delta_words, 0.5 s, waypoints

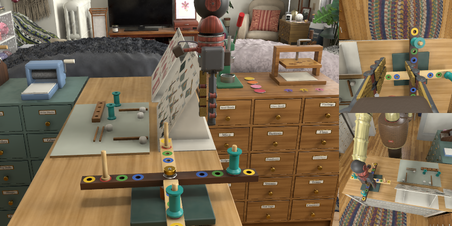R 99 359 911, 1 100 0, 6 0 -100, 52. Base. Camera 574, 0 37 93, 100 1 0

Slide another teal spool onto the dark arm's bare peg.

R left 115 down 25 away 162 tipleft 1 B500500500
